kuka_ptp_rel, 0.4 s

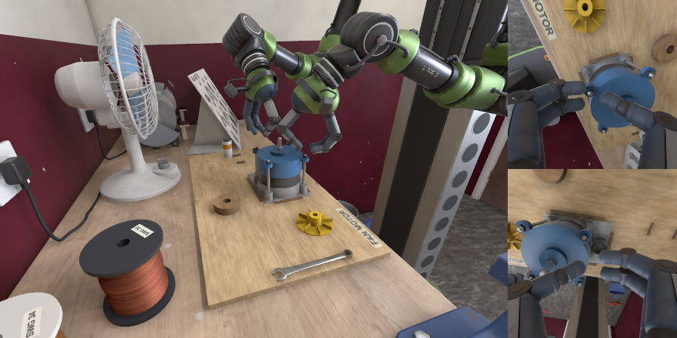R joints -20 19 93 43 -100 110, 527 25 136, -1 5 -100, 20 -98 -5, 16, tips 0 -17 129, 12 16 130, -12 16 130. L joints -9 -10 124 10 -69 166, 468 138 126, 10 -4 -99, 92 -39 10, 16, tips 0 17 129, 12 -16 130, -12 -16 131. Torso joints 749. Base. Camera 721 562 322, -27 -86 -44, -95 32 -3

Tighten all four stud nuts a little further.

R: PTP_REL {A1 -0.44, A2 4.61, A3 -8.14, A4 1.04, A5 -4.51, A6 -9.88}
L: PTP_REL {A1 -0.04, A2 -0.03, A3 0.05, A4 -0.04, A5 0.00, A6 0.04}
L: GRIP(15.9)
